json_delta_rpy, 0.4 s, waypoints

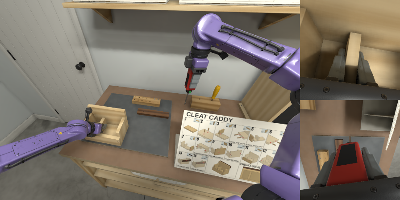R 518 -324 345, 0 0 -100, -97 24 0, 46. L 608 141 55, 57 -29 -77, -44 -90 1, 22. Base. Head -15 43. Camera 132 -22 656, 70 -20 -68, -27 -96 0

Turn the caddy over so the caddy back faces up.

{"right": {"position": {"x": -1.4, "y": 0.1, "z": 1.9}, "rotation": {"roll": 0.0, "pitch": -0.1, "yaw": 0.0}, "grip": 0.39}, "left": {"position": {"x": -1.9, "y": 1.0, "z": 3.9}, "rotation": {"roll": -0.5, "pitch": 0.0, "yaw": 0.0}, "grip": 0.00}}
